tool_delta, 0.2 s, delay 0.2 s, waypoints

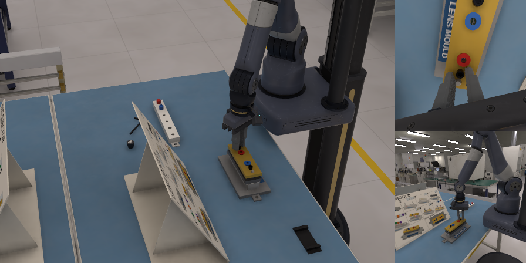R 139 1025 1373, -1 100 0, -70 -1 -72, 19. Base. Camera 1910, 1 58 81, 100 -1 0

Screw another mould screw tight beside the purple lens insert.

R500500499500500408500 B500500500
